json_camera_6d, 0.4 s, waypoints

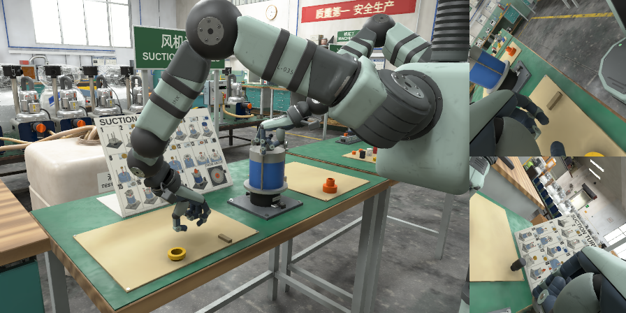R 81 -16 966, -31 91 29, -95 -33 2, 0, tips 18 37 67, 15 38 104, 5 37 62, -8 34 56. L -97 163 776, -2 96 26, -75 16 -64, 15, tips 14 -20 90, 14 -59 92, 6 -37 63, -8 -34 55. Base. Camera 416, 1 -97 -26
{"right": {"position": [0.081, -0.016, 0.966], "rotation": [-0.111, 0.264, -0.958, -0.945, -0.325, 0.020], "gripper": 0.000, "thumb": [0.018, 0.037, 0.067], "index": [0.015, 0.038, 0.104], "middle": [0.005, 0.037, 0.062], "ring": [-0.008, 0.034, 0.056]}, "left": {"position": [-0.097, 0.163, 0.776], "rotation": [0.656, 0.208, -0.725, -0.754, 0.161, -0.637], "gripper": 0.015, "thumb": [0.014, -0.020, 0.090], "index": [0.014, -0.059, 0.092], "middle": [0.006, -0.037, 0.063], "ring": [-0.008, -0.034, 0.055]}, "base": [0.000, 0.000, 0.000]}

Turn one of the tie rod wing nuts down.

{"right": {"position": [0.073, -0.016, 0.968], "rotation": [-0.109, 0.265, -0.958, -0.947, -0.320, 0.020], "gripper": 0.000, "thumb": [0.018, 0.037, 0.067], "index": [0.014, 0.041, 0.105], "middle": [0.005, 0.037, 0.062], "ring": [-0.008, 0.033, 0.056]}, "left": {"position": [-0.098, 0.163, 0.776], "rotation": [0.657, 0.208, -0.725, -0.754, 0.161, -0.637], "gripper": 0.016, "thumb": [0.014, -0.020, 0.091], "index": [0.014, -0.060, 0.092], "middle": [0.006, -0.037, 0.061], "ring": [-0.008, -0.034, 0.055]}, "base": [0.000, 0.000, 0.000]}
